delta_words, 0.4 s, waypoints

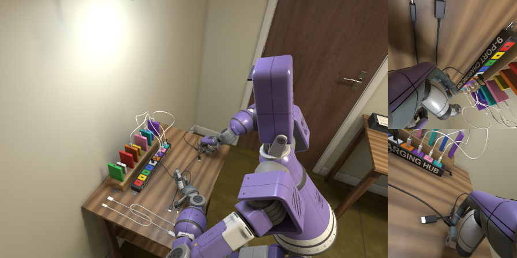R 151 1022 958, -3 100 2, -76 -3 65, 0, tips 17 37 106, 19 55 107, 6 45 63, -10 43 56. L -4 935 728, -40 -31 86, 1 -94 -33, 20, tips 15 -29 124, 24 -64 125, 6 -64 125, -10 -40 66. Base. Camera 1049, 5 66 75, 100 -8 0

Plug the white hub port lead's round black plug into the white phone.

R left 34 up 49 near 31 ccw 23t503514492i503488492m500499500r500499500 L right 0 close 1t500500500i500500500m500500500r500500500 B500500500
